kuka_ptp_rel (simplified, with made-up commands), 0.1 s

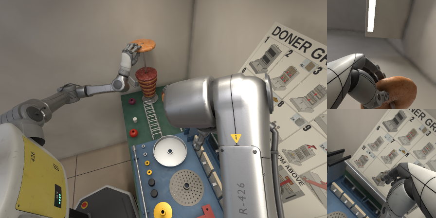R joints 89 59 -43 95 -107 100 -130, 620 -170 510, 0 0 -100, 100 0 0, 104, tips 9 -10 133, 25 112 135, 7 113 135, -11 113 131. L joints 17 60 -19 103 -71 -64 105, 649 502 456, 81 58 6, 3 6 -100, 13, tips 16 -35 133, 27 -64 135, 6 -64 135, -12 -63 132. Torso joints 688. Base. Camera 400 -318 899, 28 60 -75, 88 -46 -4

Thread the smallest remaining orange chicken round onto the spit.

R: PTP_REL {A1 -0.05, A2 0.01, A3 -0.01, A4 0.01, A5 -0.02, A6 -0.04, A7 -0.01}
L: PTP_REL {A1 -0.83, A2 -1.16, A3 -0.92, A4 -1.78, A5 -2.55, A6 -0.67, A7 2.40}
L: GRIP(0.5)
